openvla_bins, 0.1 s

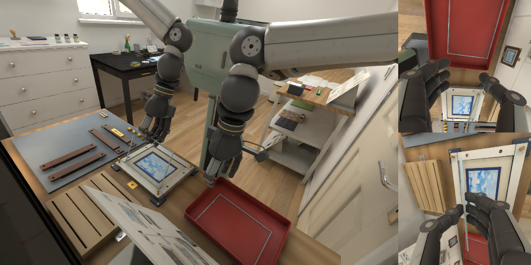R -158 21 583, -33 90 29, 52 -9 85, 0, tips 0 -8 145, 23 8 146, 0 7 146, -23 7 146. L 52 115 480, -12 83 55, -60 39 -70, 50, tips 0 34 145, 23 -33 147, 0 -33 147, -23 -33 147. Base. Camera 498, 11 -82 -56

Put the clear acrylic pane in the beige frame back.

127 128 128 127 128 127 0 128 128 128 128 128 128 128 128 128 128 128 128 128 128 128 128 128 128 101 128 128 128 128 128 128 128 128 128 128 128 128 128 128 128
